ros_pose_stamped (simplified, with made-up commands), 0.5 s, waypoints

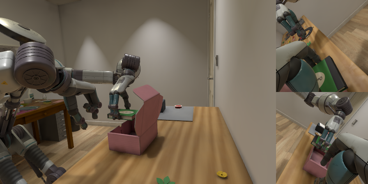R 688 -249 180, 5 26 -96, 13 96 26, 21, tips 21 29 154, 23 87 155, 9 55 93. L 707 -22 139, 10 -1 -99, 13 99 0, 86, tips 22 -6 153, 30 -112 154, 6 -112 154. Base. Camera 1033 -727 351, -32 93 -16, 95 32 -6
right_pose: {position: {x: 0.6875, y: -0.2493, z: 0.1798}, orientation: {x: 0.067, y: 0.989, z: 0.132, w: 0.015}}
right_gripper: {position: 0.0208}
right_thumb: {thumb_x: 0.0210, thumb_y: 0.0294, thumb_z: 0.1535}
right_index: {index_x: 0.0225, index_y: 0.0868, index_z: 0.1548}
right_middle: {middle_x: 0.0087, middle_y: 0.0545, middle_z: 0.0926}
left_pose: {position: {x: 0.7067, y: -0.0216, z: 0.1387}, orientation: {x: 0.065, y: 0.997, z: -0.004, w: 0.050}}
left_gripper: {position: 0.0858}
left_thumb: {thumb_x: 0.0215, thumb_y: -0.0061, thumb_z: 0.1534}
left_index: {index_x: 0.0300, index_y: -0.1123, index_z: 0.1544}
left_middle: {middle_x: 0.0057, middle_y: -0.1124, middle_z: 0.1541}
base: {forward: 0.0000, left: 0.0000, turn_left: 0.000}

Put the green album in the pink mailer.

right_pose: {position: {x: 0.6885, y: -0.2495, z: 0.1790}, orientation: {x: 0.067, y: 0.989, z: 0.132, w: 0.015}}
right_gripper: {position: 0.0210}
right_thumb: {thumb_x: 0.0212, thumb_y: 0.0294, thumb_z: 0.1535}
right_index: {index_x: 0.0225, index_y: 0.0866, index_z: 0.1548}
right_middle: {middle_x: 0.0086, middle_y: 0.0546, middle_z: 0.0929}
left_pose: {position: {x: 0.7500, y: -0.0269, z: 0.0904}, orientation: {x: 0.061, y: 0.997, z: -0.004, w: 0.051}}
left_gripper: {position: 0.0709}
left_thumb: {thumb_x: 0.0226, thumb_y: -0.0297, thumb_z: 0.1524}
left_index: {index_x: 0.0297, index_y: -0.0958, index_z: 0.1546}
left_middle: {middle_x: 0.0057, middle_y: -0.1040, middle_z: 0.1535}
base: {forward: 0.0000, left: -0.0001, turn_left: 0.000}
